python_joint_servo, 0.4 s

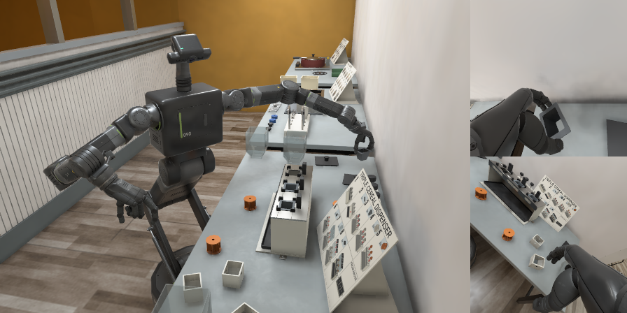R joints 33 68 -6 98 96 -86 -36, 437 -402 253, 1 1 -100, 63 77 1, 80, tips 15 -1 124, 23 95 125, 7 95 125, -10 41 67, -21 39 60. L joints 18 89 -36 62 62 -48 66, 332 811 112, 1 2 -100, -25 -97 -2, 65, tips 15 -4 125, 24 -84 126, 6 -83 125, -10 -42 58, -21 -41 52. Torso joints 260. Base. Camera 1346 -665 831, -76 52 -40, 58 82 -4
right.servo_j([0.574, 1.193, -0.105, 1.708, 1.676, -1.495, -0.621])
right.gripper.move(0.080)
right.move_thumb(0.015, -0.001, 0.124)
right.move_index(0.023, 0.095, 0.125)
right.move_middle(0.007, 0.095, 0.125)
right.move_ring(-0.010, 0.041, 0.067)
right.move_little(-0.021, 0.039, 0.060)
left.servo_j([0.314, 1.549, -0.621, 1.077, 1.090, -0.840, 1.153])
left.gripper.move(0.065)
left.move_thumb(0.015, -0.004, 0.125)
left.move_index(0.024, -0.084, 0.126)
left.move_middle(0.006, -0.083, 0.125)
left.move_ring(-0.010, -0.042, 0.058)
left.move_little(-0.021, -0.041, 0.052)
torso.move(0.260)
base.move(0.000, 0.000, 0.000)

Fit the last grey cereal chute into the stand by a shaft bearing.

right.servo_j([0.573, 1.194, -0.104, 1.709, 1.676, -1.494, -0.621])
right.move_thumb(0.015, 0.000, 0.124)
right.move_middle(0.007, 0.094, 0.125)
right.move_little(-0.021, 0.039, 0.059)
left.servo_j([0.280, 1.989, -0.890, 1.567, 1.283, -0.574, 1.265])
left.gripper.move(0.050)
left.move_thumb(0.015, -0.010, 0.125)
left.move_index(0.023, -0.081, 0.126)
left.move_middle(0.006, -0.080, 0.125)
left.move_ring(-0.010, -0.042, 0.057)
left.move_little(-0.021, -0.041, 0.053)
